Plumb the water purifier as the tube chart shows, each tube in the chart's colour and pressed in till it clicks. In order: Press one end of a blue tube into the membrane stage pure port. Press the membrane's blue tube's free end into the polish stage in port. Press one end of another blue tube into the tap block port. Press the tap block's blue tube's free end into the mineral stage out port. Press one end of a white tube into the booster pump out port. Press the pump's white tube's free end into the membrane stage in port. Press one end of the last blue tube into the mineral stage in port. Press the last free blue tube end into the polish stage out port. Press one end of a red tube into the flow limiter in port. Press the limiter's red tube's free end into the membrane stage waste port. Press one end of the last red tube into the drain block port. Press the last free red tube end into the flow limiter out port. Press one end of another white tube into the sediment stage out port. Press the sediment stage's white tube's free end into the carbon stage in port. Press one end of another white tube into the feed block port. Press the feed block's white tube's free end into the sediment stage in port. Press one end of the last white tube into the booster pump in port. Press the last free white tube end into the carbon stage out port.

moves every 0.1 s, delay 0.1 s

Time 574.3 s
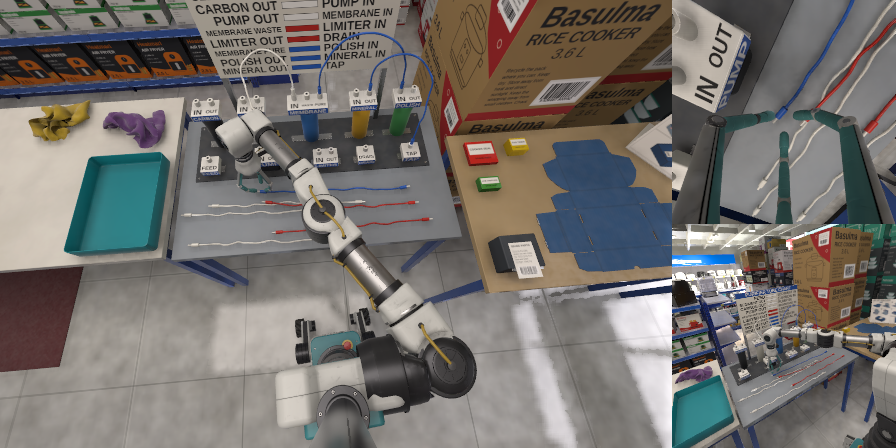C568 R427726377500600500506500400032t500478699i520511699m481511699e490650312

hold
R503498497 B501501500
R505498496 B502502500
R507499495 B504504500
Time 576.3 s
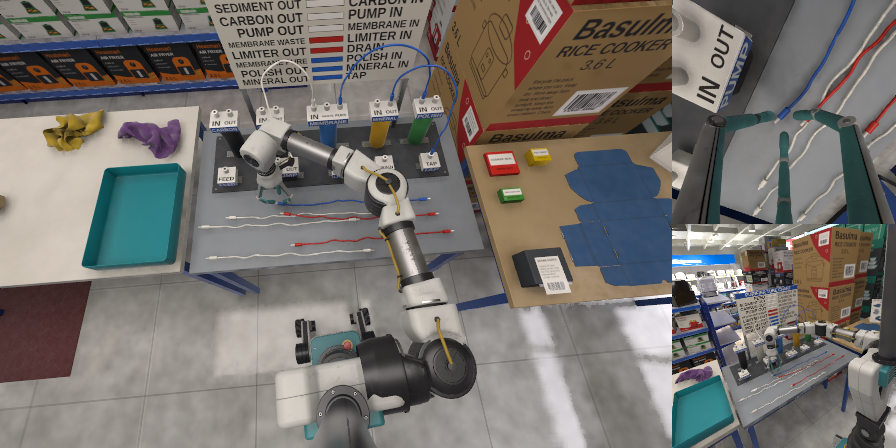C568 R445726365500600501506501400032t500478699i520511699m481511699e527649329

R509499492 B506506500
R508498494 B505505500
R506499495 B503504500
hold
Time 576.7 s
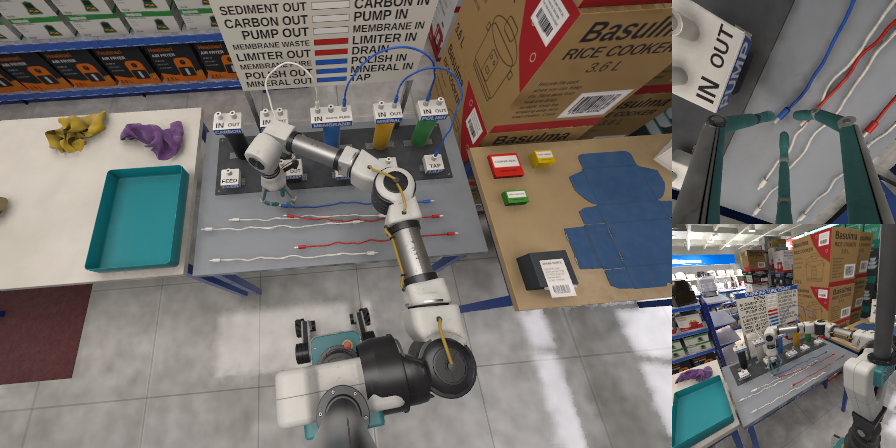C568 R448726362500600500506500400032t500478699i520511699m481511699e532649330

R501499497
hold
hold
hold
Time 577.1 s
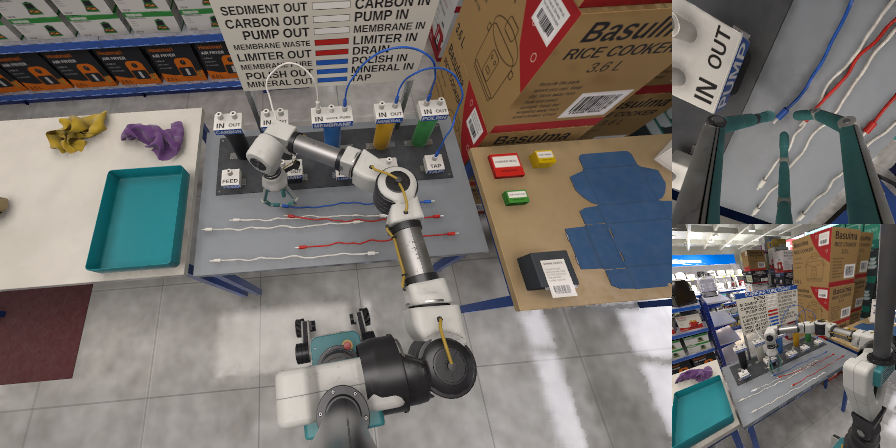C568 R449726362500600500506500400032t500478699i520511699m481511699e532649330

hold
R499504498500505500500
R498510498500511500500
R497516497500516500500
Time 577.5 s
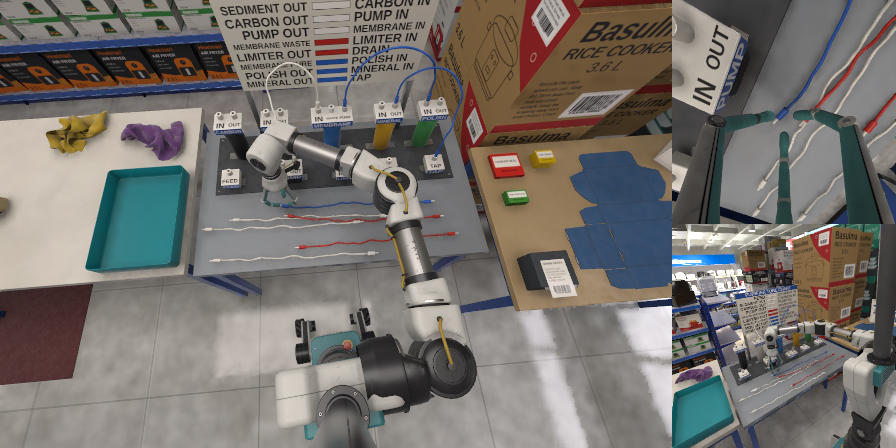C568 R449727362500600500503500400032t500478699i520511699m481511699e532649330

R496519497500517500500
R497522497500513500500
R499523498500508500500
R500518499
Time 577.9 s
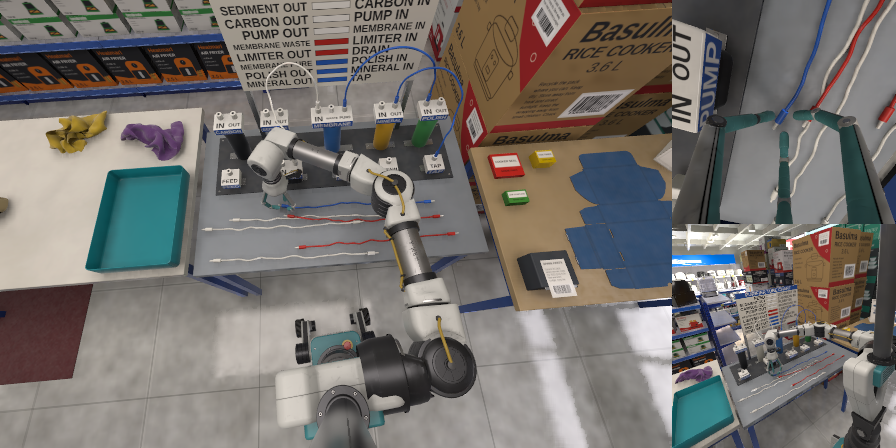C568 R448734361500600500486500401032t500478699i520511699m481511699e531653330

hold
hold
hold
hold
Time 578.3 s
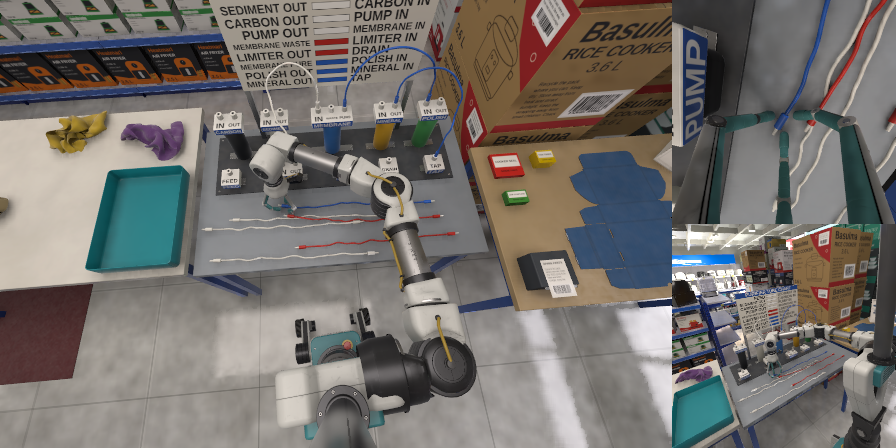C568 R448737361500600500484500401032t500478699i519511699m481511699e531655330

hold
Rt500504500i496498500m503498500
hold
Rt500504500
Rt500504500i496498500m503498500
Rt500504500
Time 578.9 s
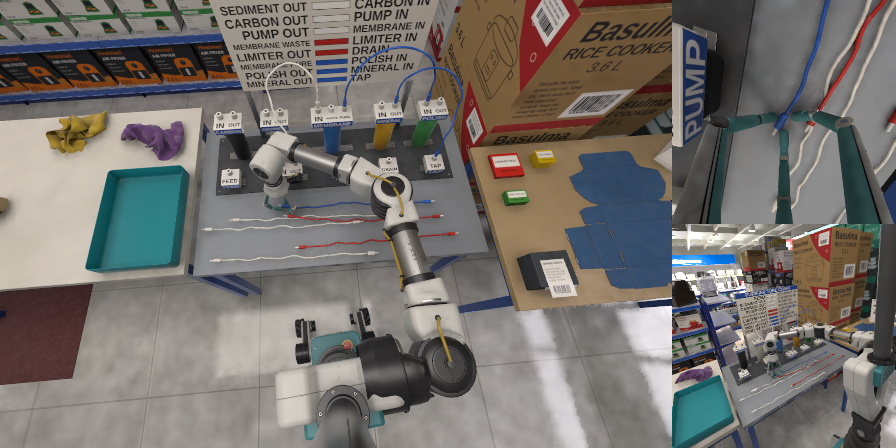C568 R448737361500600500484500401024t500482699i516510699m484509699e531655330

Rt500504500i497498500m503498500
Rt500504500i497498500m503498500
Rt500499500i496498500
Rt500503499i497498499m503498499
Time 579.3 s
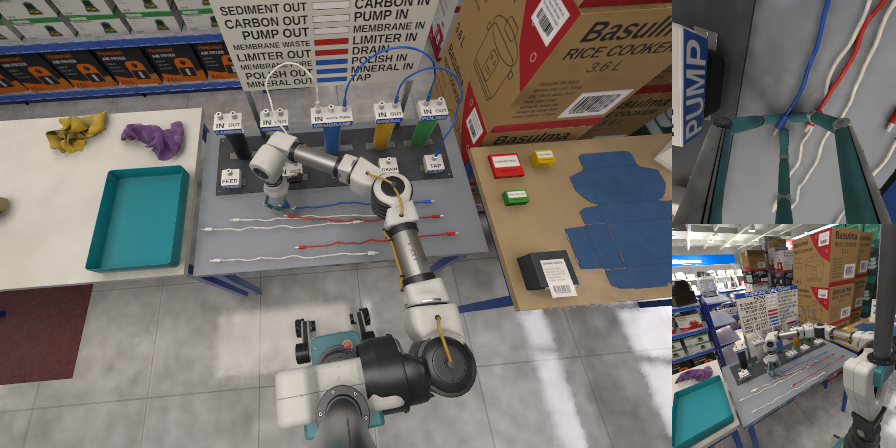C568 R448737361500600500484500401018t500485700i513508699m487508699e531655330

Rt500510496i489493495m511493495
Rt500519493i481488491m518489492
Rt500520492i479486490m519488491
R500499498501500504500t500521493i487487494m512487494
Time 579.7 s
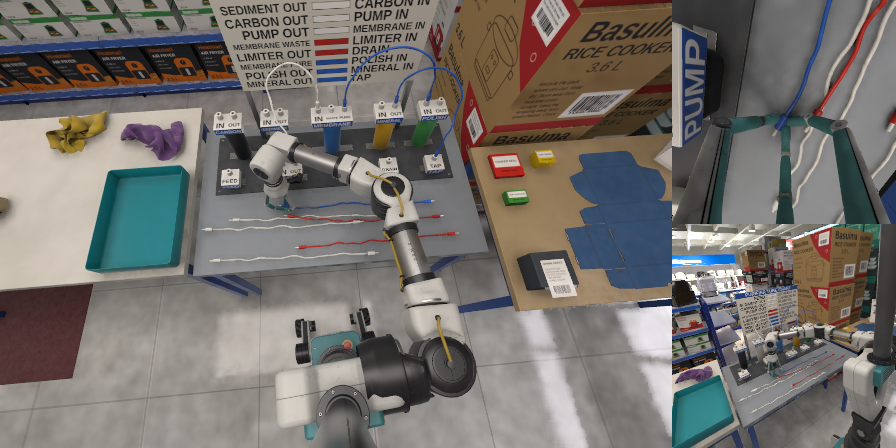C568 R448737361500600500484500401007t500486698i505507696m495507696e531655330

R502500498502500511500i490486495m510486495
R505501498503500518500t500518494
R506501498503500522500i490484494m510485494
R506502499504500524500
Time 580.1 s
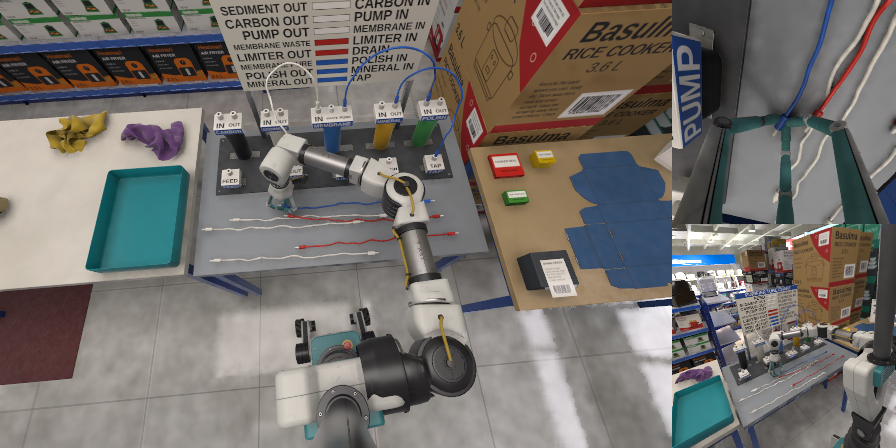C568 R448737361487599502484500401007t500487698i505507697m495506697e539657331

R506502499503500524500t500519493i492484494m509484494
R506503499503500524500
R505503499503500524500i493483495
R505504498504500524500
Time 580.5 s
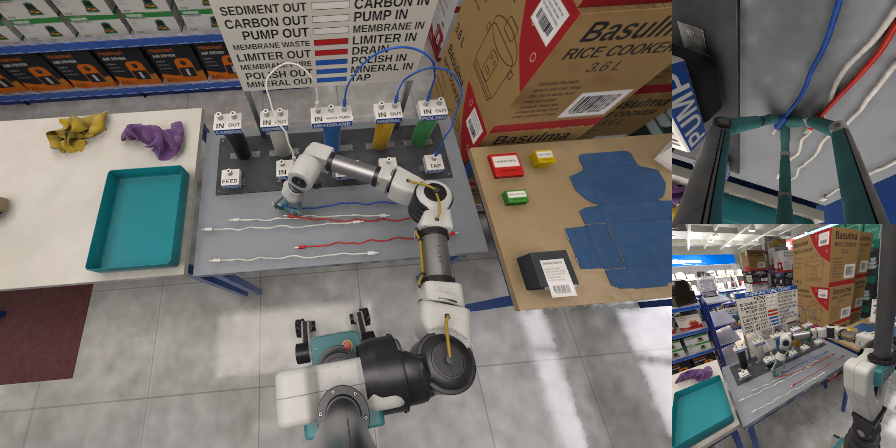C568 R448737361461592506484500401006t500486698i504506696m494505697e558664329

R504505498504500524500i495483495m508484494
R504504499503500520500
R502503499502500513500
Ri497483496m507485495
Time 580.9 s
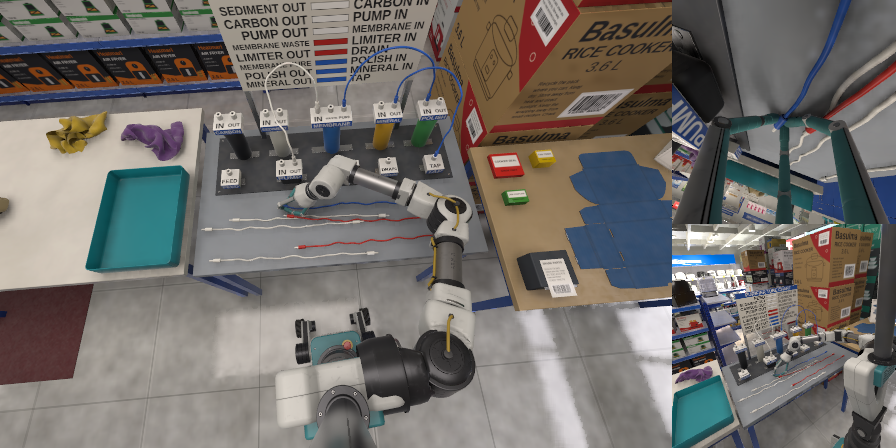C568 R447737361439579510484500401006t500485699i504505696m494504697e573674324

hold
Rt500521492i498483496
hold
R499498500t500530487i494480494m510482492
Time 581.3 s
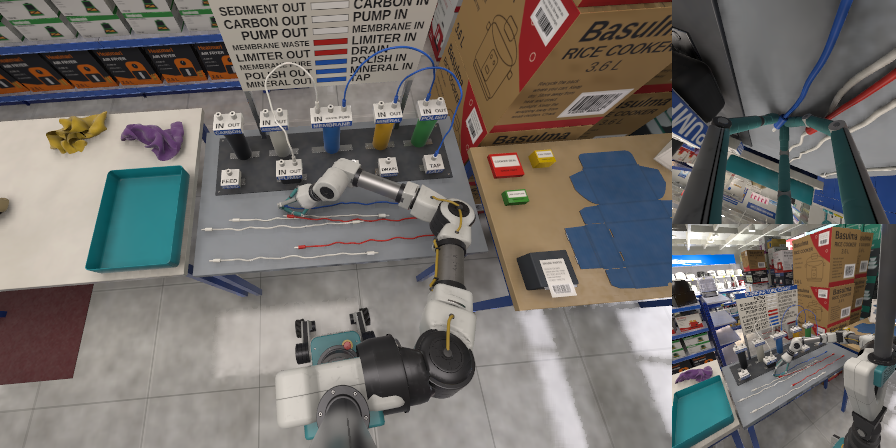C568 R447737361437577510484500401006t500485699i504505696m494504697e576676322

R499484500504499498500t500537482i486476489m518477487
R499466500508497496500t500536483i485475488m519477486
R502447500513494494500t500532486m519476487
R506438500517492491500t500532486i486474488m518476487
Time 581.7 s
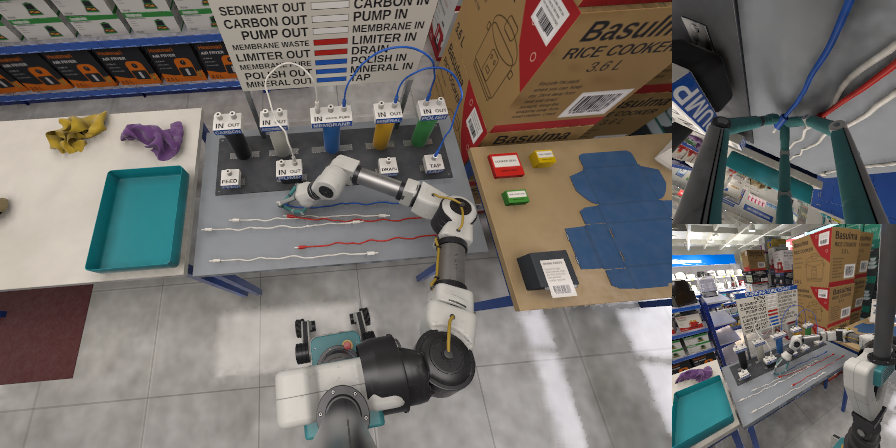C568 R447731361438578513486506401005t500486698i504505696m495504696e576674322

R513439503519491490500m517476488e508453506
R519443506520491488500i487474489
R524449508520491488500
R526451509519491487500i488474489m515476488
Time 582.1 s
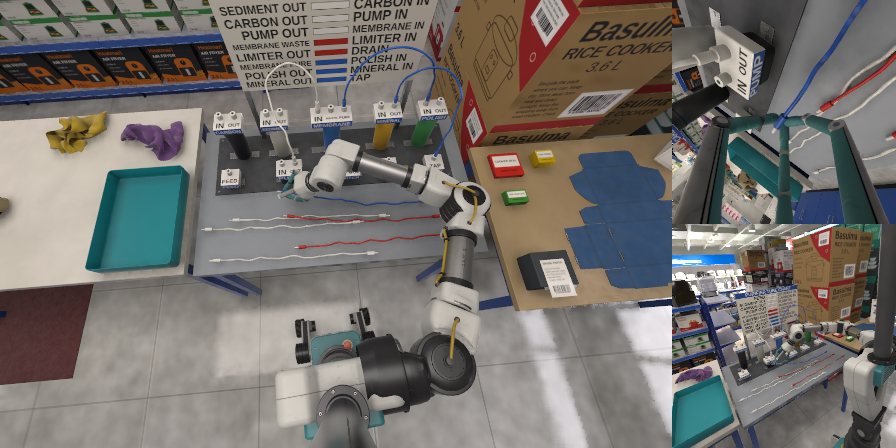C568 R453712364446580524498528404005t500485698i504504696m495504696e578659325

R526453509519490486500
R526452509519490486500t500534485m514476489
R527454510518490485500
R528456511518491485500
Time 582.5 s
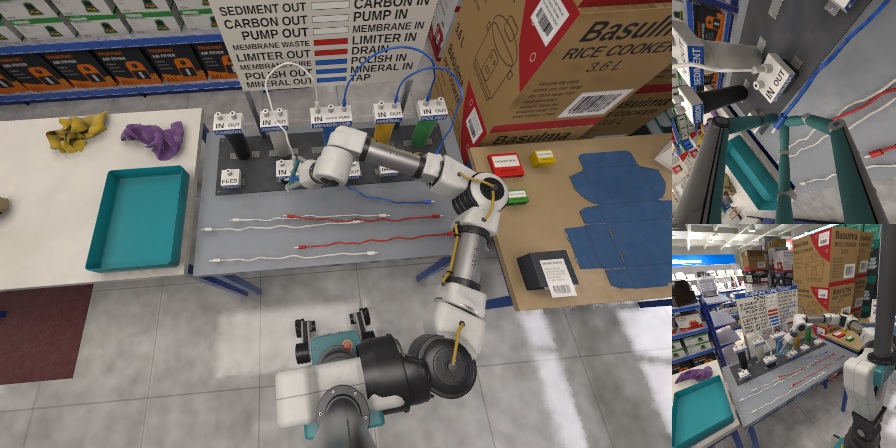C568 R462697368454581537514547413005t500485698i505504696m495503696e582646324

R530460512518491485500i489475490m513475489
R532464513518491484500e516472490
R537470515517491484500e518476488
R539475517516491483500
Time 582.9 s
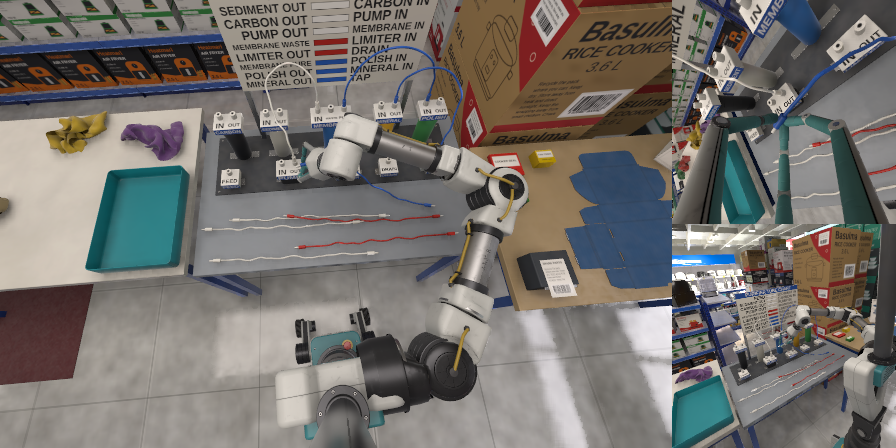C568 R474684373464579549532560426005t500484698i505503696m495503696e586636322

R542480519516491483500
R544483520516491482500
R545485521516491482500
R546486522516492481500
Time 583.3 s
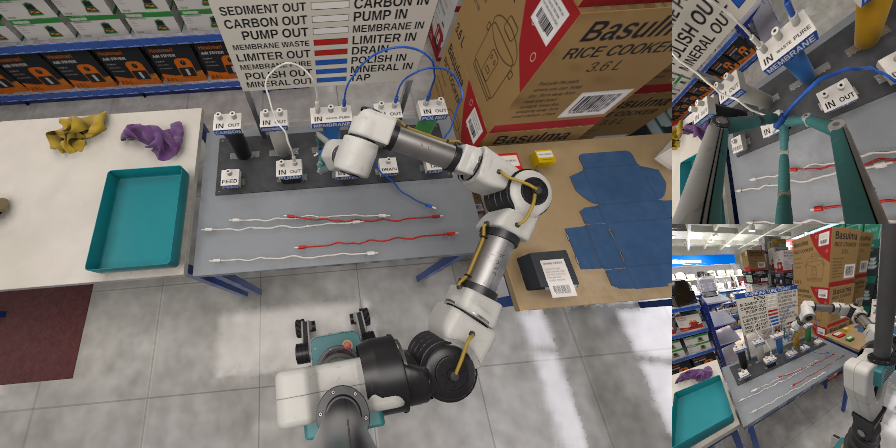C568 R488677381473576560551564442005t500484698i505503696m495503696e593630317

R546486521515492481500e526494482
R545486521515493480500e524495483
R545486521514493480500e524494482
R545487521514493480500
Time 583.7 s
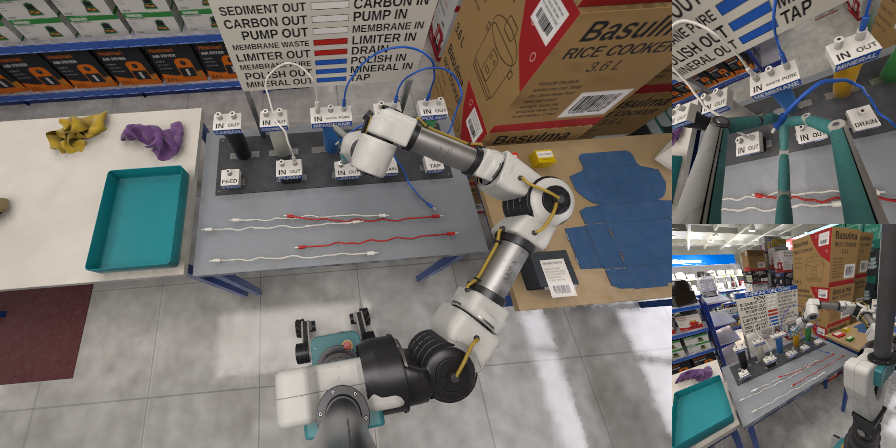C568 R504672389483569570569559459005t500484698i504503696m495503696e600628312

R546486521513493480500
R546486522513494479500
R544487524513494479500
R538490525512495480500
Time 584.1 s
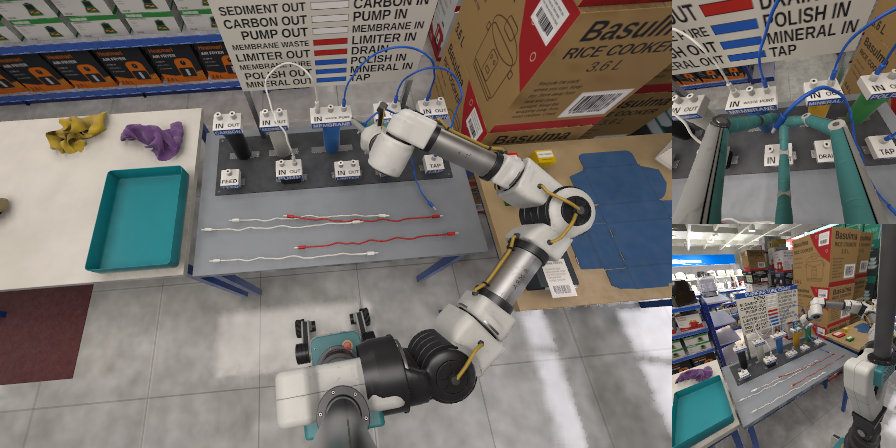C568 R520667397492561579584546473005t500484698i504503696m495503696e607627306

R526493519509496485500
hold
hold
Rt500535484
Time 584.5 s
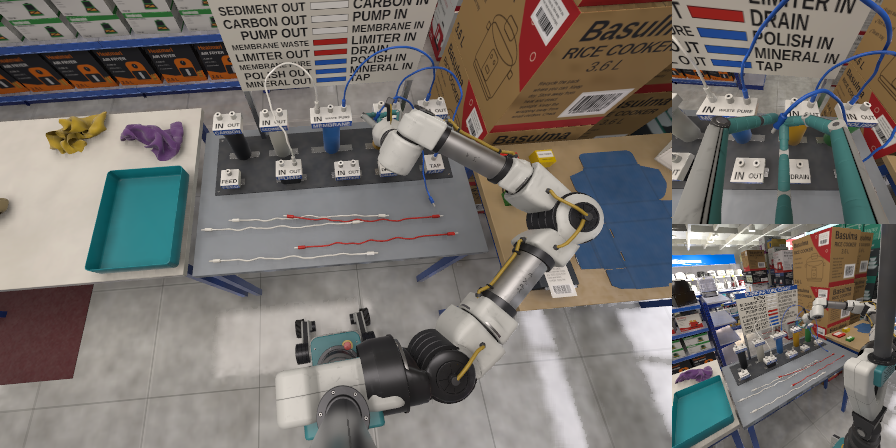C568 R529665403497554584592535480005t500484698i504503696m495503696e611628303

hold
Rm512476490
hold
hold
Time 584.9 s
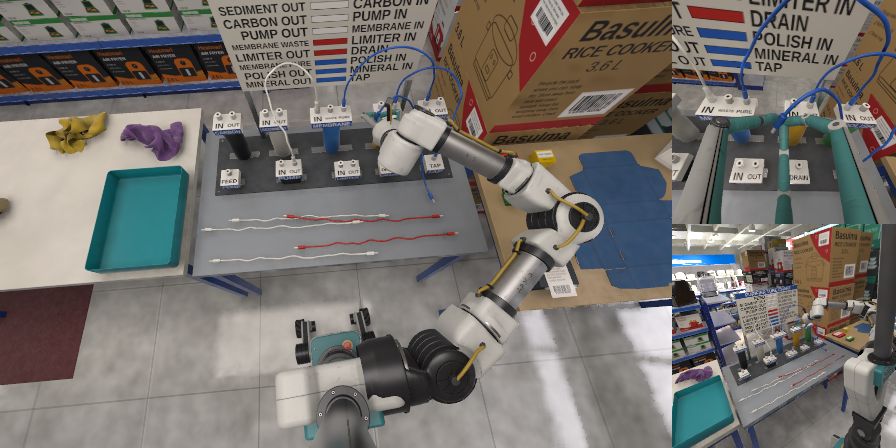C568 R529665403498554584592534481005t500484698i504503696m495503696e611628303

hold
hold
hold
hold
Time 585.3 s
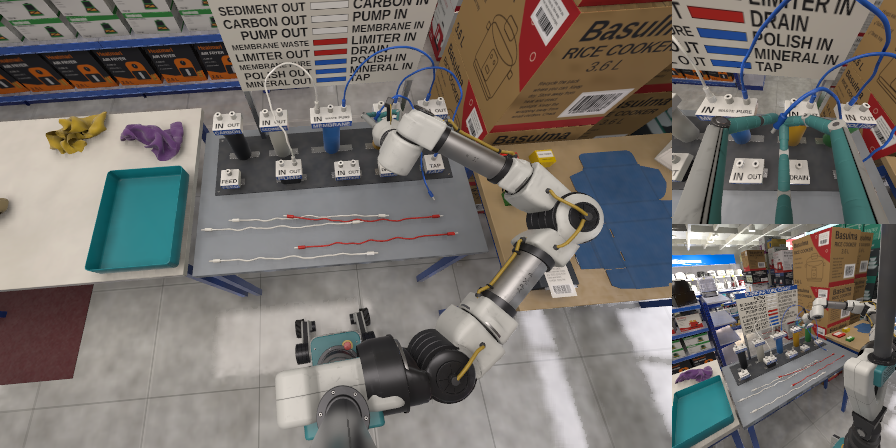C568 R529665403498554584592534481005t500484698i504503696m495503696e611628303

hold
hold
hold
hold
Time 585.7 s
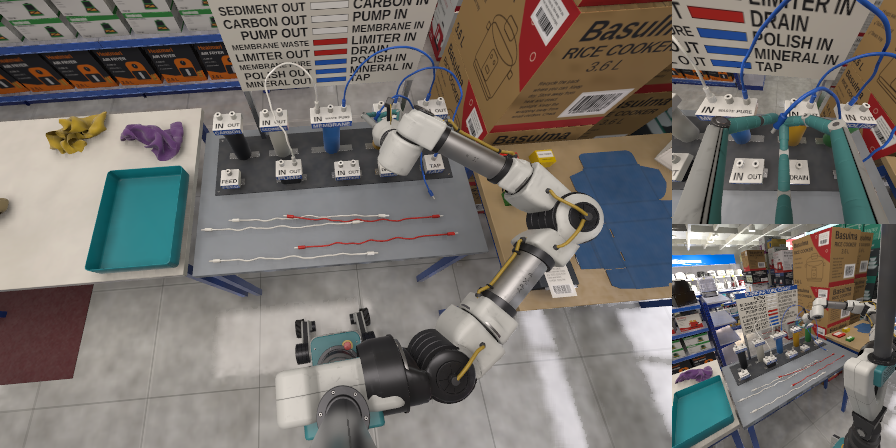C568 R529665403498554584592534481005t500484698i504503696m495503696e611628303

hold
hold
hold
R507498514504498493500t500537483m514475489e501498499
R514499530508497486500t500538482i488474489
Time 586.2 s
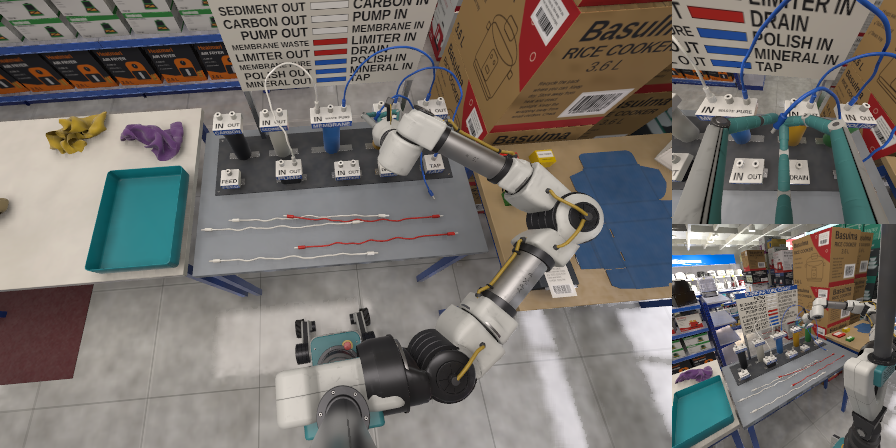C568 R529665403498554584592534481005t500484698i504503696m495503696e611628303

R516502547510496480500
R512506555511496478500
R508508560511496478500
R505509558510497480500
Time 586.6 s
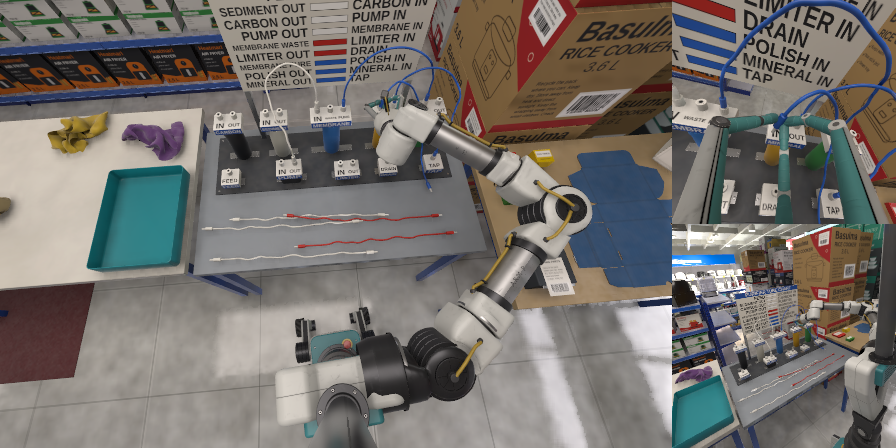C568 R535667421504545589598516487005t500485698i504504696m495503696e607629307

R503512541508498485500e480506517
R501515523
R500511508
hold
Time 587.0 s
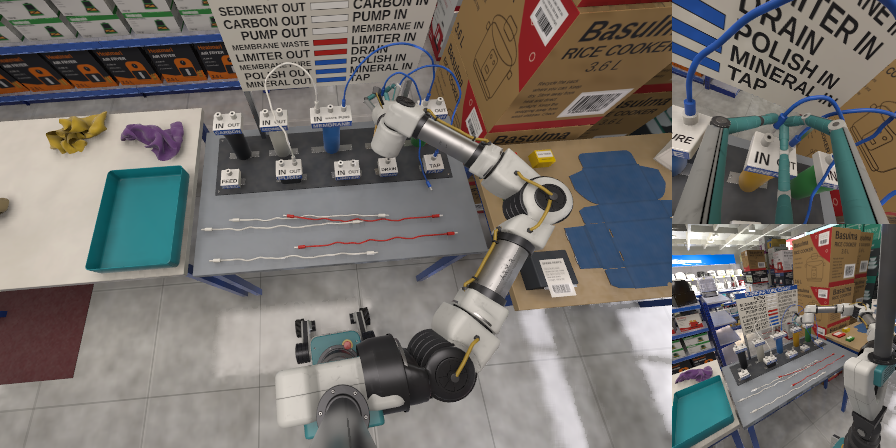C568 R537670433509537593600501490005t500485698i504504696m495503696e601629311

hold
R499500499
hold
hold
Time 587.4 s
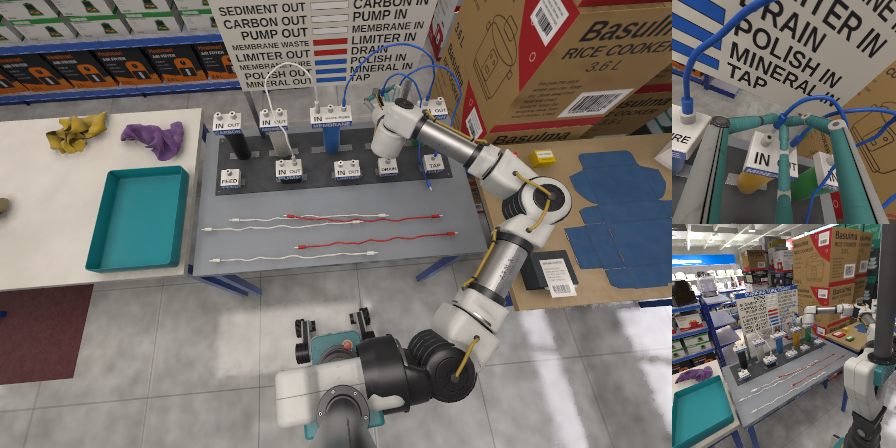C568 R537671433509536593600500490005t500485698i504504696m495503696e601630312

R500505497506500498500t500539481m514474488
R500511496512500497500
R500514496512499497500
R499512497
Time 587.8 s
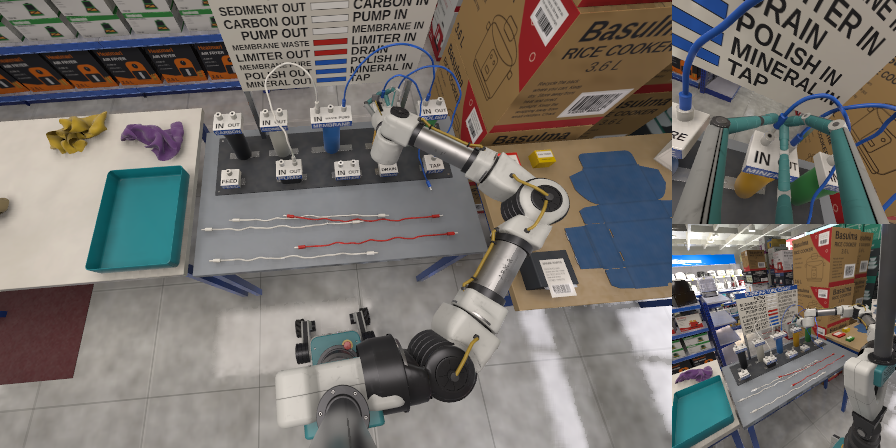C568 R537673433509529595600499490005t500485698i504504696m495503696e601632312

R499508500
R499506501
R499505501
R499504499
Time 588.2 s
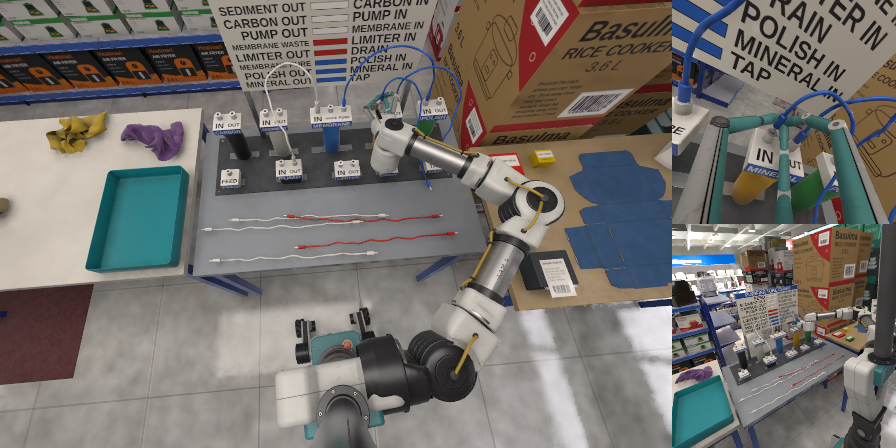C568 R537676434509525597600499491005t500485698i504504696m495503696e601635312

R499502498
hold
hold
hold
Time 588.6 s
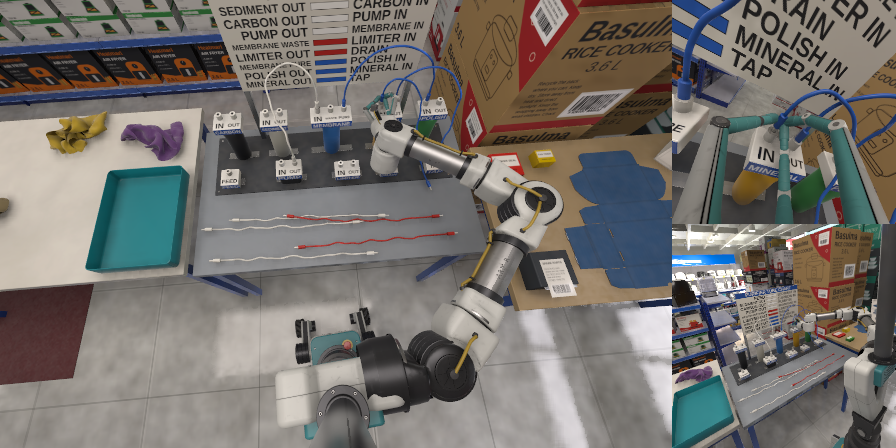C568 R537677434509524597600499491005t500485698i504504696m495503696e601636313

Rt500541479i486472487m517473486
R499500499499500500500t500543478i483471486m519471485
R500504499496500500500m520471485
R501507499492500501500
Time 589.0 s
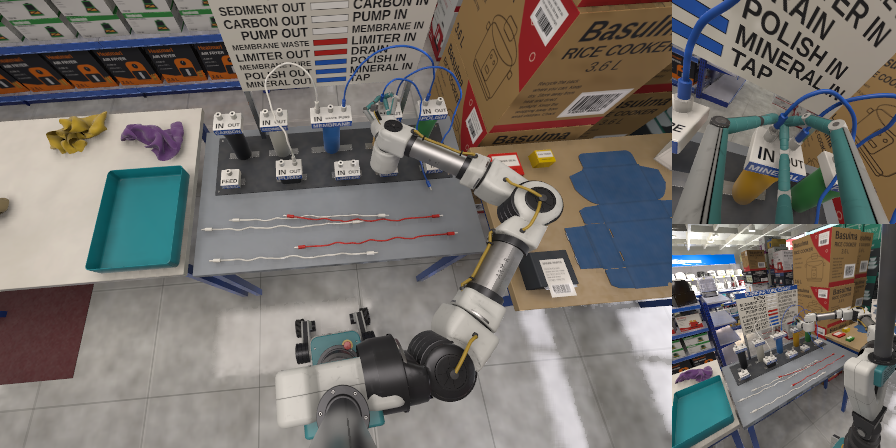C568 R537677434509525596600499491004t500485698i504504696m496503696e601636313

R501510499491500501500
R501512499491500501500
R500514499i482471485
R501516499495500500500
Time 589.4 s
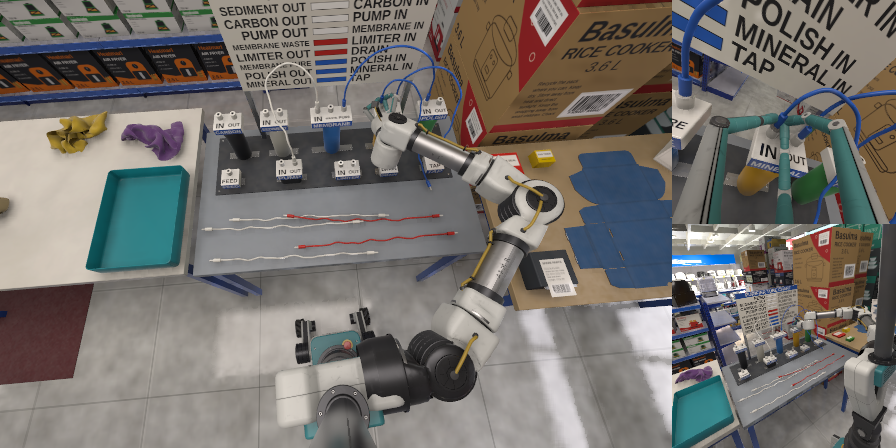C568 R537679434508532594600500491004t500484698i506503697m497503696e601635313

R501516499
Rt500544478i478471484m514471486
Rt500540483i460478475m533479476
R501510499
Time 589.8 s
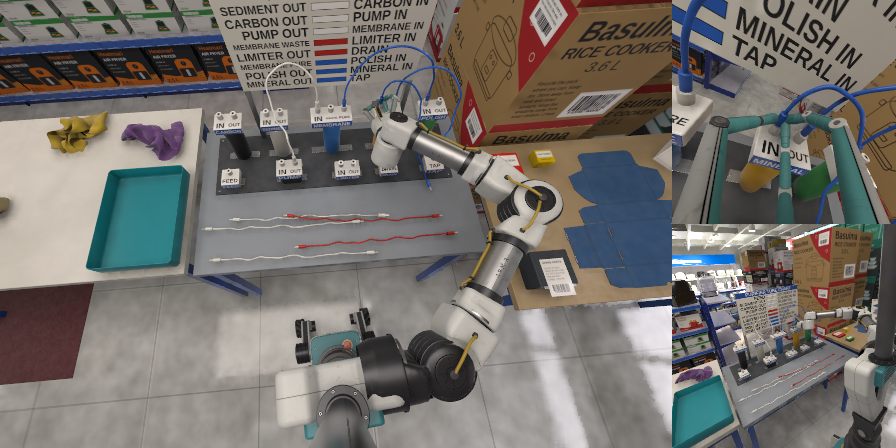C568 R537681435508534594600500491005t500485698i508503697m500503696e601636314

hold
hold
R502505499t500538483m531477477
R501501499
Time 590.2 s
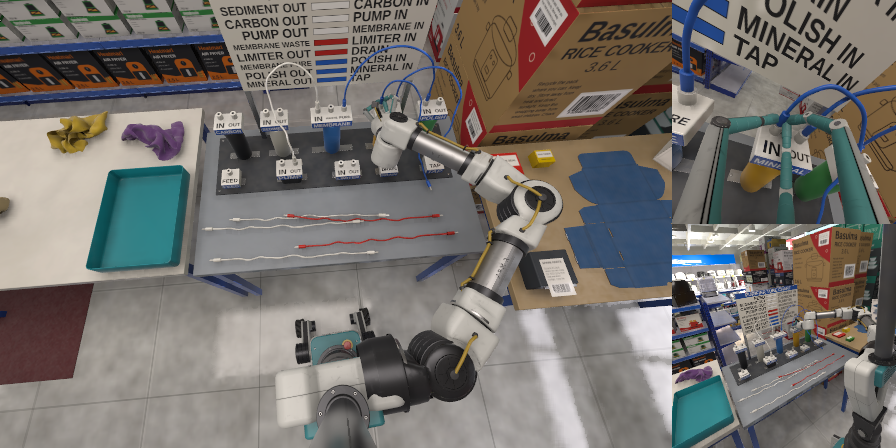C568 R537682435508534594600500492005t500486697i507504697m501504695e601636314

R501497499e499495500
R501495498e500494499
R501494498
R501495498500501499500
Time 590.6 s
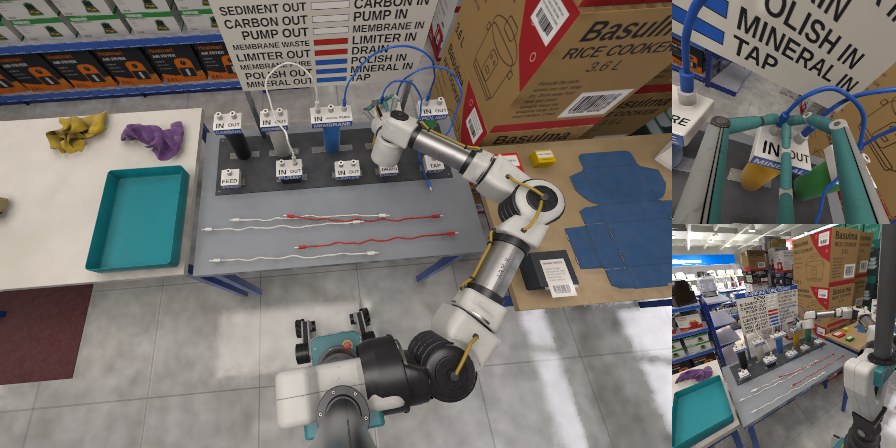C568 R537681434508536593600500492005t500486697i506505697m500504696e601634313

hold
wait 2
R499498498500500500500
hold
hold
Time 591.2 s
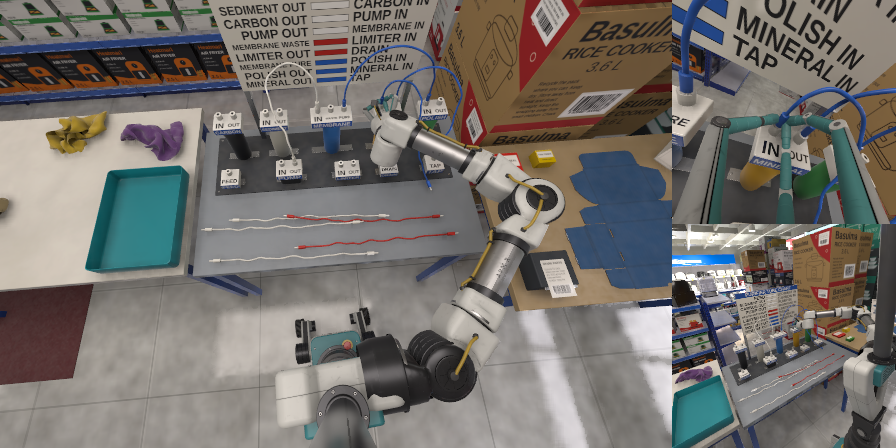C568 R537681433508536593600499491005t500486697i506505697m499505696e601634313

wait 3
Rm532477477
Ri463476475m531477477
Rt500527489i474482484m522483485
Rt500508498i494495497m505495497
Rt500499500i504500500m497500500
Rt500499500i505500500m496500500
Rt500499499i505500500m496500500
Rt500499499i503501500m497501500
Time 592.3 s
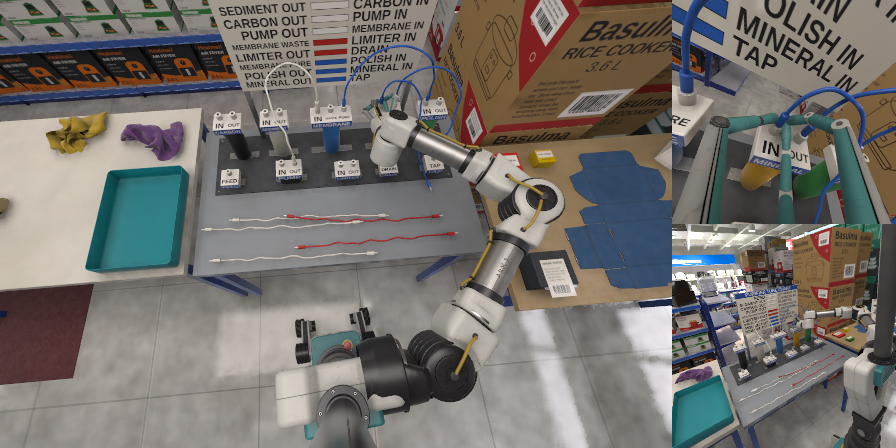C568 R537681433508536593600499491010t500484698i509507697m497506696e600634313

Rt500495500i507504501m492504501
Rt500492501i508504501m488505502
Rt500494502i507503502m488504503
Rt500498501m491502502
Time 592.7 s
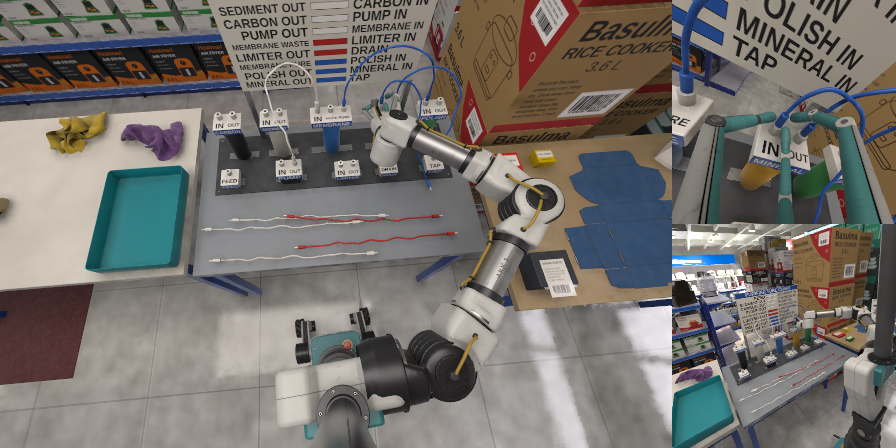C568 R537681433508536593600499491024t500478698i516510698m489509697e600634313

Rt500502501m491502503
Rm491502502
R499499496m490502502
R499494483m491501502
R499488468499500499500m490501502
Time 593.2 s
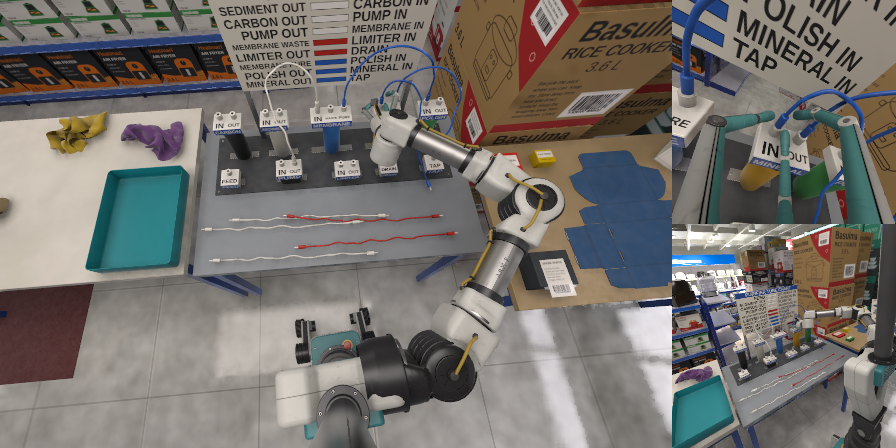C568 R536680434508536593600499491030t500478700i520511699m484511699e600633313

R497484450495500499500
R495481439491500499500m501500500
R493483433485499498500m505499499e516481482
R493486431480498497500e514479483
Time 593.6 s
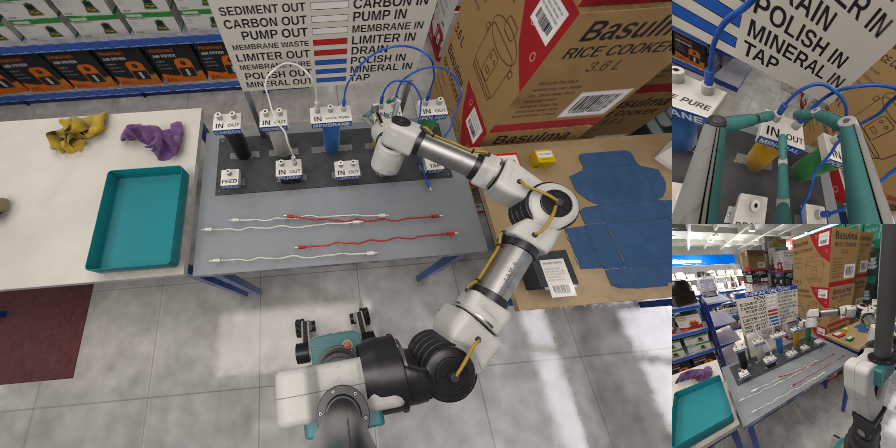C568 R536676420509540591600498491035t500478700i520511699m475512701e605631308

R494489432477498497500e511481484
R498492434475498497500e511485485
R506498441475497497500e513490484
R518504451474497498500
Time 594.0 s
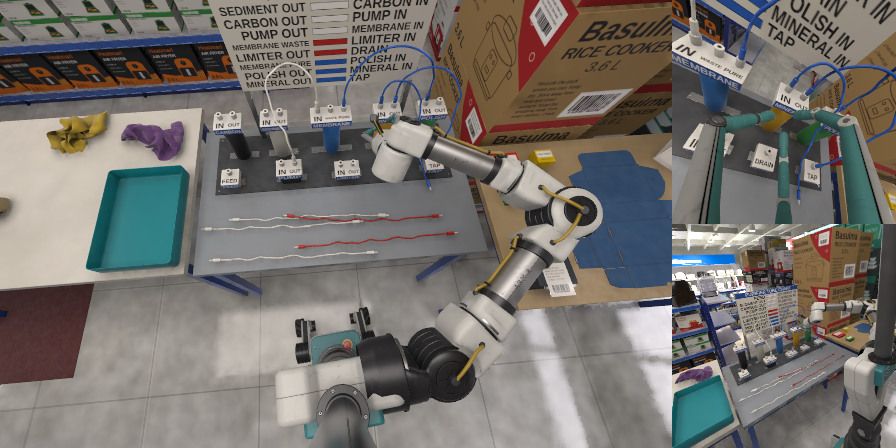C568 R534675398508559580600494494032t500478700i520511699m480511700e609625304

R533514465474496498500
R545520477474496499500
R555525485475496499500
R559528490476496499500
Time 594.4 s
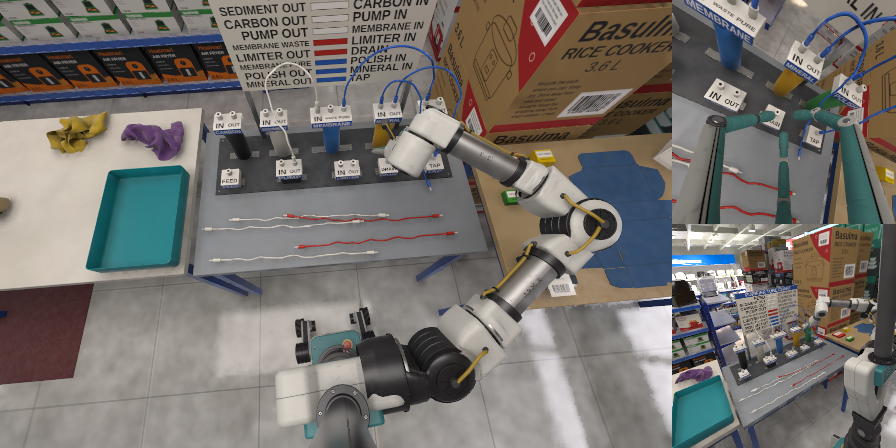C568 R543679383507580560600490501032t500478700i520511699m480511700e616625297

R561530493476496499500
R561531494476496499500
R561531494477496500500
R561532494477496500500e507512494
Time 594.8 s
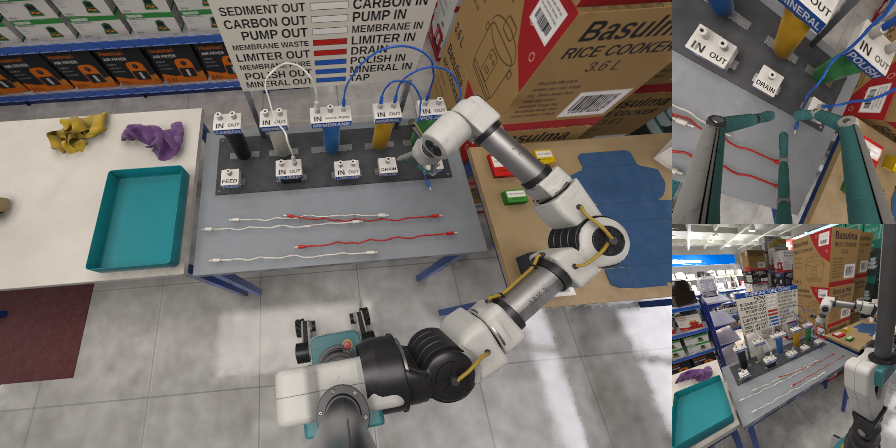C568 R563690379506593536599491508032t500478700i520511699m480511700e622632291

R561533494477495500500e502511500
R556537497477495500500e496508507
R543546502478495500500
R528554507480496501500
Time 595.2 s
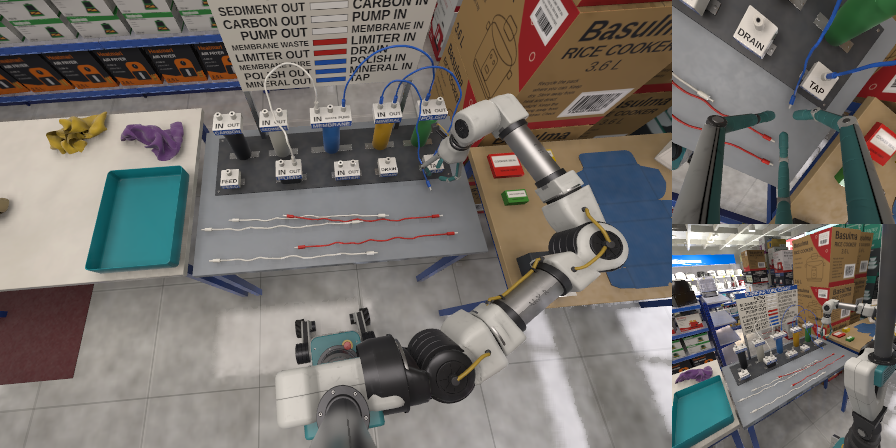C568 R583702375504599510599495516032t500478700i520511699m480511700e623635290

R513553509484497500500
R505545509488498500500
R500527505
hold
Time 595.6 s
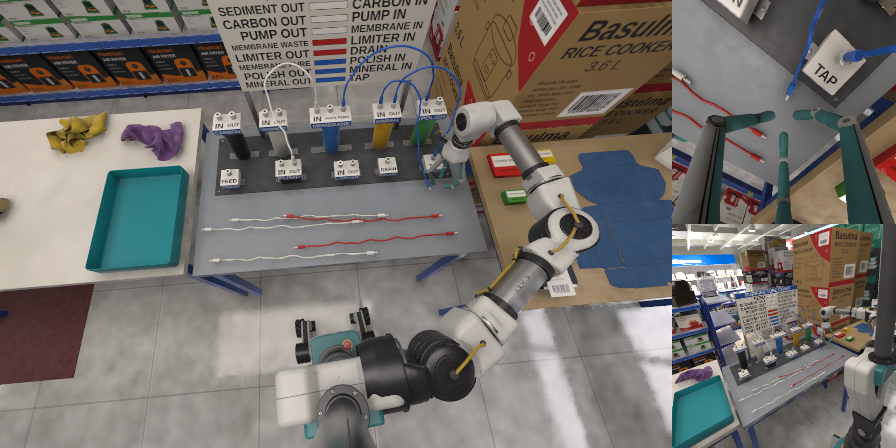C568 R590720377502599490598500520032t500478700i520511699m480511700e616640299

hold
R499499499500500500500
hold
hold
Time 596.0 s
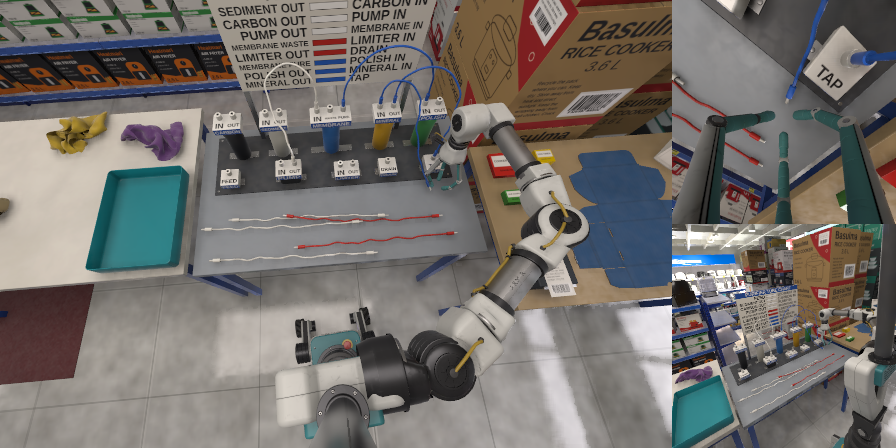C568 R590723378503599487598500520032t500478700i520511699m480511700e615641301

R499499499501499500500m501500500
R497502501506497499500
R495507503512495498500t500510497i488493496m513493496
R493511505516493497500t500502500i498500500m503499500
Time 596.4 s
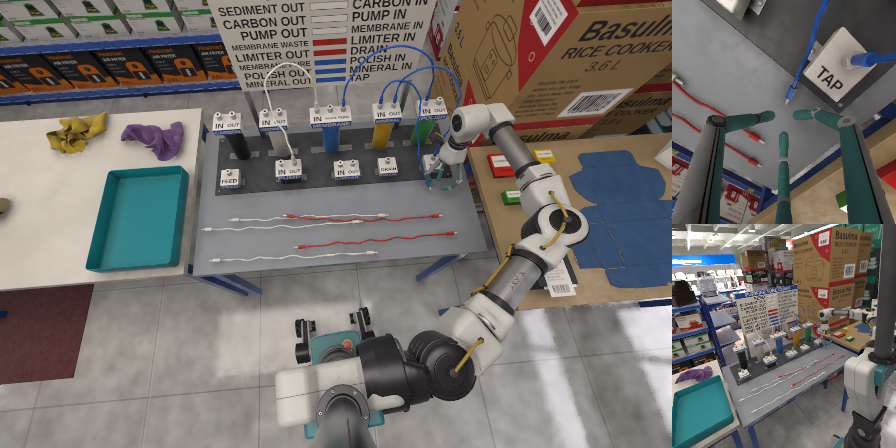C568 R590723378503599488598500522032t500478700i520511699m481511700e615641301

R492513506519492496500t500504499i495497499m506497498
R491514507520491495500t500515495i482490493m518489492
R491516508519491495500t500503499i496498499m504497499
R493520507515493497500t500494502i506504503m492504503
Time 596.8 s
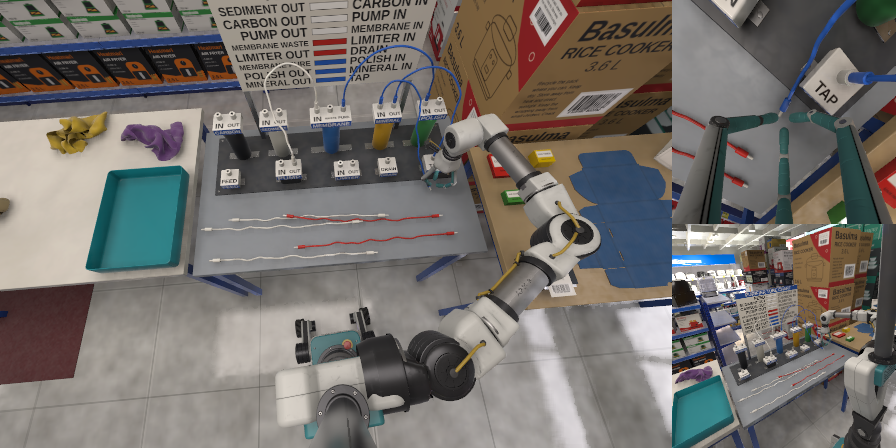C568 R588728382508599509595490529009t500487697i510505696m492505696e620642295

R497524507509496498500t500490504
R499519505
Rm498502501
R499502500
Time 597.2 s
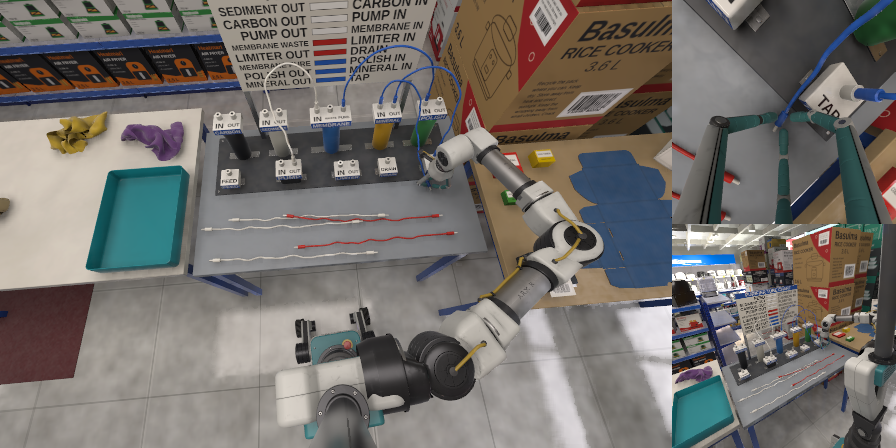C568 R587735385510597522593483533022t500482699i514509699m485508699e622645293

Ri504500501
Ri505500501
Ri506501501
Rt500505500i499498501m504497500
